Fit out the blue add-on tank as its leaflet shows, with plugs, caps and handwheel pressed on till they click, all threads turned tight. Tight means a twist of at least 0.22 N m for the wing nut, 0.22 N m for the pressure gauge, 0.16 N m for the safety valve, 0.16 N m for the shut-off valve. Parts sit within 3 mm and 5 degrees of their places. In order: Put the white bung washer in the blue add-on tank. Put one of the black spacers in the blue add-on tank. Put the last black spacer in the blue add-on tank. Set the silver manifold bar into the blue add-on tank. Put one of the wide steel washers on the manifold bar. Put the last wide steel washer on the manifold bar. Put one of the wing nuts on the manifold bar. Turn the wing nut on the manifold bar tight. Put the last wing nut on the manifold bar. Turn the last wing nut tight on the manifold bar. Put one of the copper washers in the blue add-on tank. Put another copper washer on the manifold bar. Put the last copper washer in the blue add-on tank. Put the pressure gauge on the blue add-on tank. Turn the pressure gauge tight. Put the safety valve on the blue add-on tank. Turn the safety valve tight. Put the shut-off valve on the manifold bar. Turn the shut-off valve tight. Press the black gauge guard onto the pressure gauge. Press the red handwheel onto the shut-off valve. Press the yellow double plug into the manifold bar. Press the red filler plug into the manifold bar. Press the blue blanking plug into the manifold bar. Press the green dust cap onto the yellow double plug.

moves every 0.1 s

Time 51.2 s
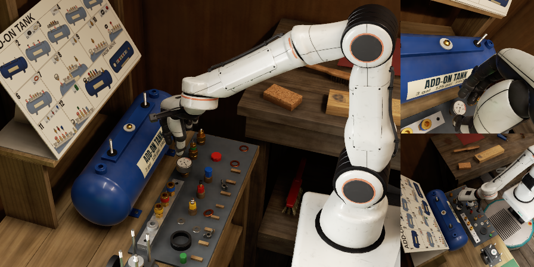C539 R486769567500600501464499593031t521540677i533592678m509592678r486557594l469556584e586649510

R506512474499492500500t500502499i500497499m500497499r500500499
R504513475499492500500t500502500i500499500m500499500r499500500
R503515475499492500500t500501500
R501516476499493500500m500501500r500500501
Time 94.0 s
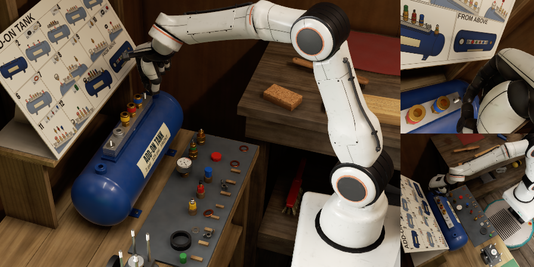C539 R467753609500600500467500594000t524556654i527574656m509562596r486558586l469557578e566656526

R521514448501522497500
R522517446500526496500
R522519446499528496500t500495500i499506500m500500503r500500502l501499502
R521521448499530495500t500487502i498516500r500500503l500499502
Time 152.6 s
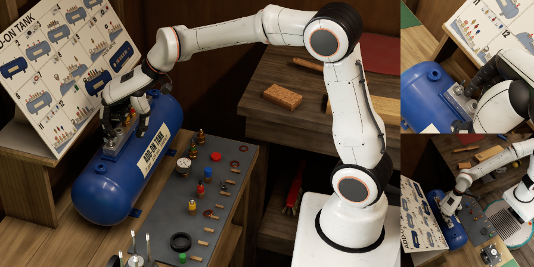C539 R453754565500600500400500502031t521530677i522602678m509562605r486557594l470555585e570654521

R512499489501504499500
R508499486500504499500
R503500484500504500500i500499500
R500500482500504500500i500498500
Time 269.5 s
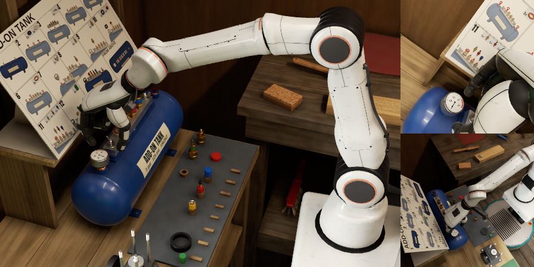C539 R443748547499600499406500535035t520527677i522605678m509561602r486558589l469555580e572652513

R517496503501522499500t501501500m500501503r500500503l500501504
R518498503501519499500m500500502r500500503
R517498503501516499500t501500500r500500502l501500502
R511500501501510499500t501500500
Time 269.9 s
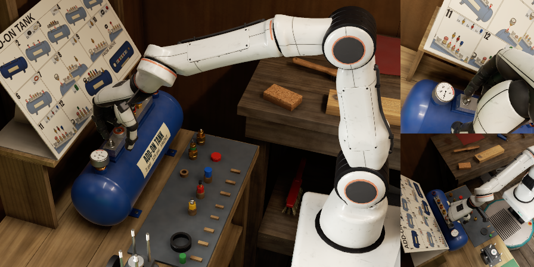C539 R450746549499600499421500561034t521528677i522605678m509562605r486558593l469556584e577651510

R505500499
hold
hold
R501500499
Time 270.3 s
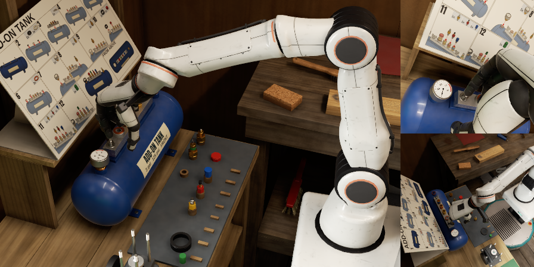C539 R451746549500600500423500563034t521528677i522605678m509562605r486557594l470556584e577651510

hold
R501500499
hold
R502501498
hold
R501499499
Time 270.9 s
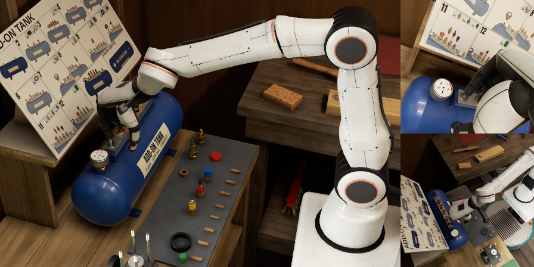C539 R451747549500600500423500563034t521528677i522605678m509562605r486557594l470556584e577651510

hold
Rt500499500i500501500
Rt500492501i501509502m499502508
Rt500478502i502520502m498513541
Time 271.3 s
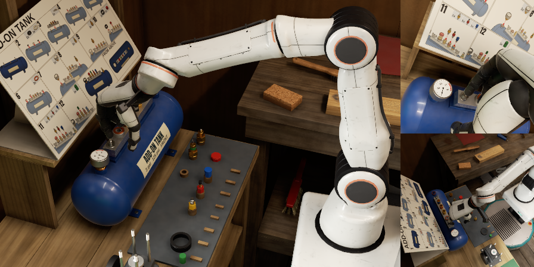C539 R451747549500600500423500563038t521526677i522608679m509562607r486557594l470556584e577651510

Rt500467500i507535500m497551566
Rt501467498i508532498m498582559
Rt500477497i508516499m502561530
Ri505508498m503534503
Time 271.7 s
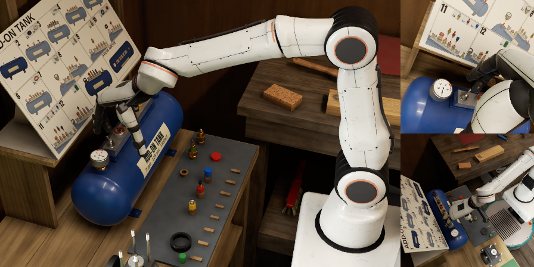C539 R451747549500600500422500563132t521487676i531645678m506635679r486557594l470556584e577651510

Rt500497499m503514499
hold
Ri501504499
hold
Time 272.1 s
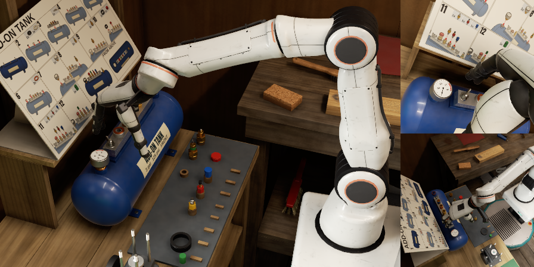C539 R451747549500600500422500563136t521484675i533646678m509649678r486557594l470556584e577651510

hold
R503499500
R506497502
R510497505
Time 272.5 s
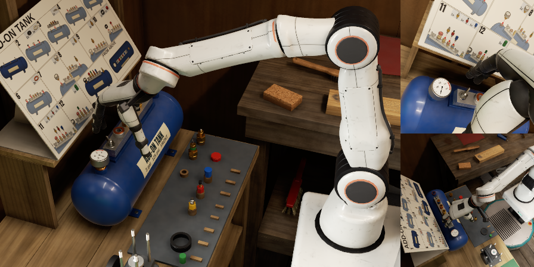C539 R452746550500600500423500563136t521484675i534649677m509649678r486557594l470556584e578651510

R514499508t500504501i500498501
R519501512t500511502i500491501m500494500
R523504515t500516501i500486501m500489500
R526505517t500513500i500489500m500488500
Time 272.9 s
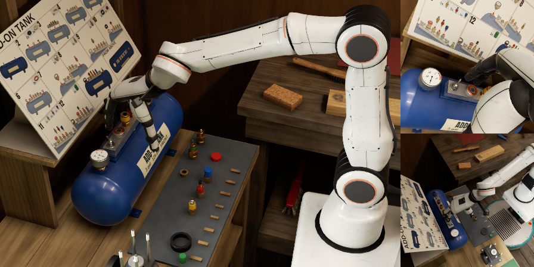C539 R460747555500600500422500563124t522495677i534639679m509643678r486557594l470556584e584650510

R526507518t500510500i500490500m500488500
R526508518500502499500t500510500i500489500m500488500
R525509518500504499500t500514500i500489500m500488500
R525509518501505500500t500512500i500490500m500488500
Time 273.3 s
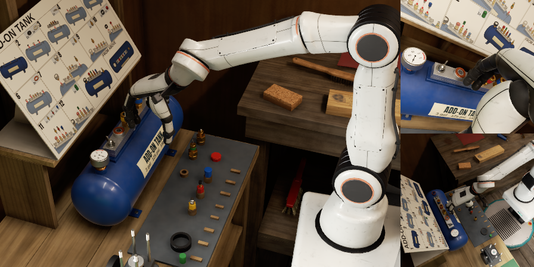C539 R471751564500600499424500565095t522510677i533625678m509627678r486557594l470556584e589649509

R526510519501506500500t500510500i500489500m500488500
R525510518500507500500t500509500i500489500m500488500
R524511518500508499500t500509500i500489500m500488500
R523511519501508499500t500509500i500488500m500488500
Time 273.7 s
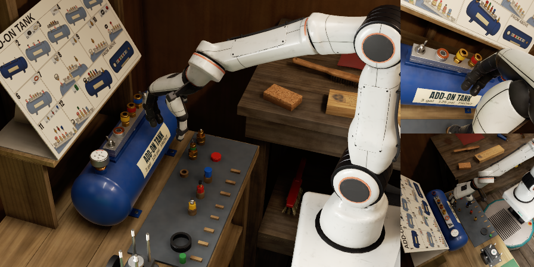C539 R482756573500600499431501573068t522523677i533611678m509612678r486557594l470556584e593649508

R523512519501508499500t500509500i500487500m500488500
R522513520501508499500t500509500i500487500m500488500
R522514520501509500500t500509500i500488500m500487500
R521514520501509500500t500510500i500493500m500494500
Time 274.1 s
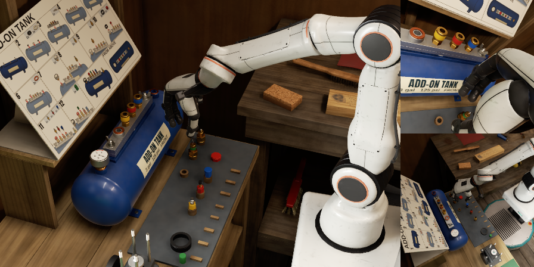C539 R491762582500600499441501581041t522534677i534595679m509596678r486557594l470556584e593649508

R520515520501509499500t500500499i500498500m500499500
R518516521501509499500t500508498i500495498m500495498r500500499l500500499
R517518521501509500500t500502500i500499500m500497500r500499500l500499500
R515519520501508500500m500498500
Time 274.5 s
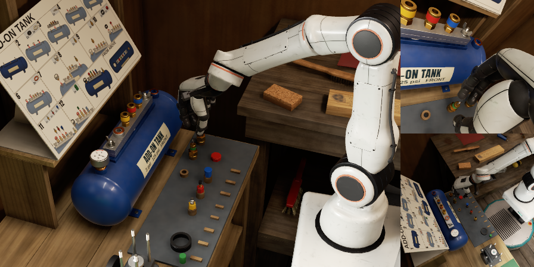C539 R499769592500600499453501588027t522541676i534589677m509590677r486557593l470556584e589649511

R512521521501508499500t500498501r500500501
R507522520501508499500t501509498i499495498m500496498r500501498l501501499
R504523520502508500500t500502500i500500499m500501500r500501500l501500500
R499522517502506500500i500501500m500501500
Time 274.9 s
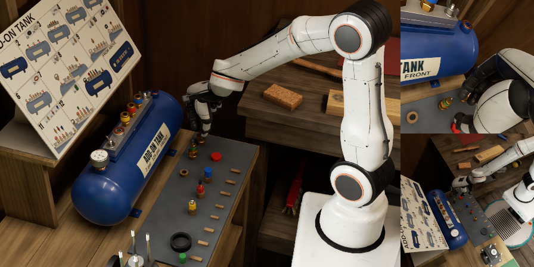C539 R503779601500600499464501593022t522545675i533588677m509589677r486557593l470556584e582651519

R494520514501505500500r500500501l500500501
R492517510501504500500
R491514507501503500500
R491511505502502500500
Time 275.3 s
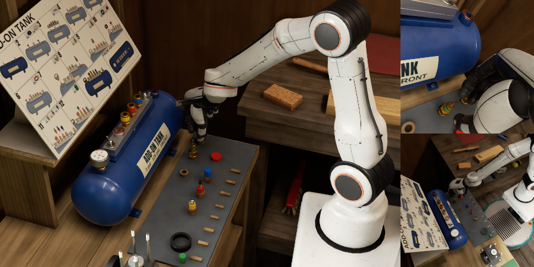C539 R500787606500600499469501595028t522542677i533591678m509591677r486557594l470556585e574654526

R492510503501502500500
R495509501
R499508499
R500504499
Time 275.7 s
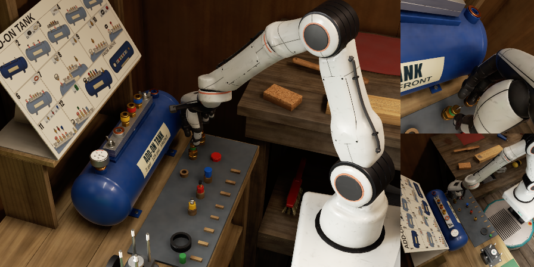C539 R498792607501600499471501596028t522542677i533591678m509591677r486557594l470556585e570656529

R500501499
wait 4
R501499499
hold
hold
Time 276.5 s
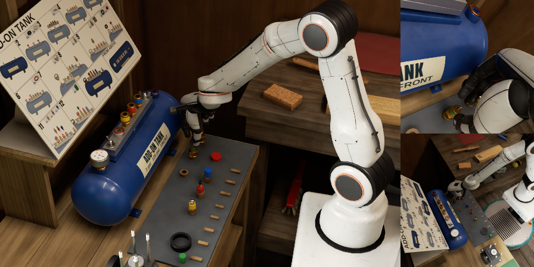C539 R498792607500600499471501596028t522542677i533591678m509591677r486557594l470556585e569656529

R500506499
R500513499
R501515499
R501512499t500503500i500498500m500498500
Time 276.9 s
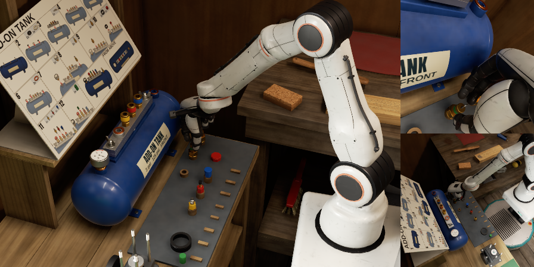C539 R497797608501600499471501596028t522542677i533591678m509591677r486557594l470556585e567657531

R501510499t500505500i500495500m500496500
R501509499t500505500
R501505499t500505500i500495500m500496500
Rt500504500i500495500m500496500
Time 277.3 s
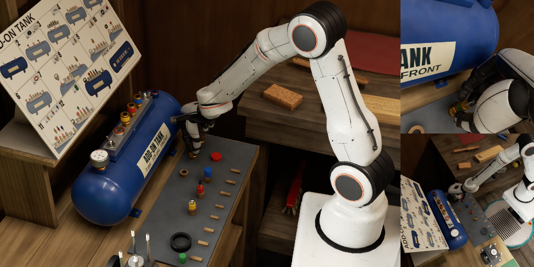C539 R498801608501600499471501596018t522547677i533586678m509587677r486557594l470556585e565659533

Rt500504500i500495500m500496500
Rt499504500i500495500m500496500
Rt499499500i500500499m500496501
Rm500496500
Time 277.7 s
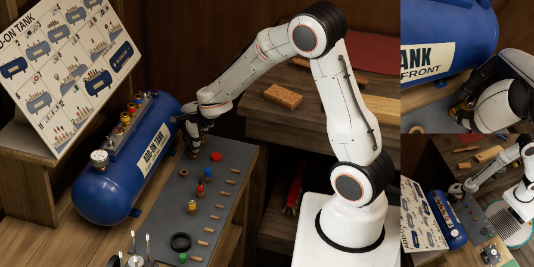C539 R498801608500600499471501596012t521549677i534582679m509582678r486557594l470556585e565659533

Rt500503499i500498499m499500500
Rt501509498i499495500m500499499r500500499l500500499
Rt501510498i499494500m500499499r500500496l501500496
R501496499i499495499m500498499l501501496
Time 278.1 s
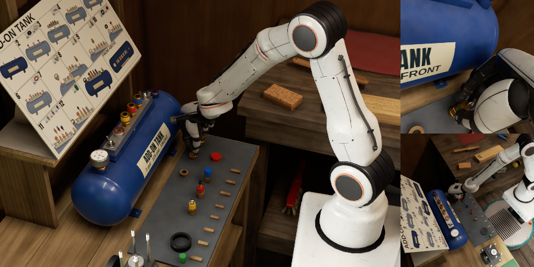C539 R498801608500600499471501596010t521551677i534582679m509581678r486557592l470556583e565659533

R501491499t501509497i499494498m500497498r500500496l501501496
R500485499501499500500t501510497i499493497m500496498r500500496l501501496
R500481499500497500500t501511497r500500496
R499475500500494500500m499496498r500501496l500501497
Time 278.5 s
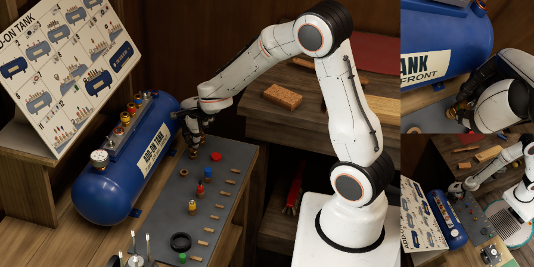C539 R497795608500600500469500595009t521551677i534581678m509581677r486557587l470557578e568657530

R498472502500491500500t502513496i498492498m499495498r500501496l500501497
R497473502500490500500t502514495i498491497r500501496l500501497
R496474503500490500500t502515495m500495498r499501496l500501497
R495477504500490500500
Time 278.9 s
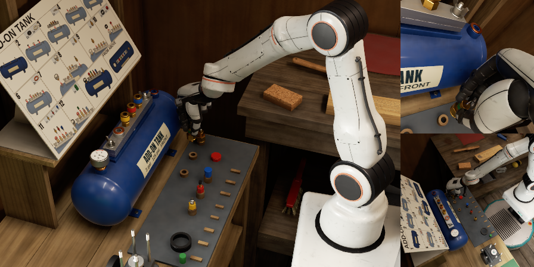C539 R496784609501600500456500590008t521552676i534581678m508580677r486558582l470558574e574654526

R494480504499489500500r499502498l500501498
R495482504499490500500
R494482504500490501500
R494483504500490501500t503514496i498490497r500502499
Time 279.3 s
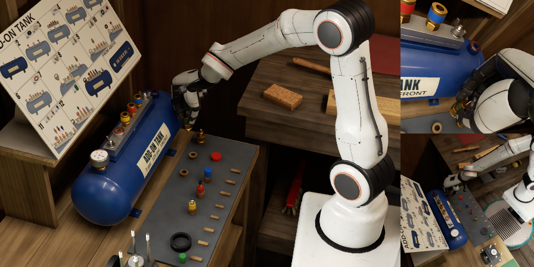C539 R493776611500600500442501582008t521552676i534581678m509580677r485560580l469559572e577653526

R494483505500490500500
R493483505500489500500
R492483505500488500500
R491482507500487500500
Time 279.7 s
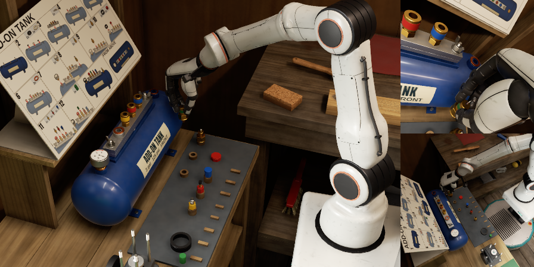C539 R489768614501600500429501571008t521552676i535581679m509580677r486561580l469559572e577653527

R489480508500486501500
R486478510499484501500
R483475513499481501500
R477472518500478501500
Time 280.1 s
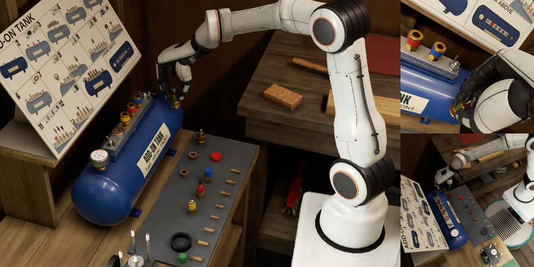C539 R483759619501600500414501551008t521552676i535581679m509580677r486561580l469559572e575655532

R473471522500476500500
R472476523499479500500i497489496
R474484521499484501500
R482497515500489501500
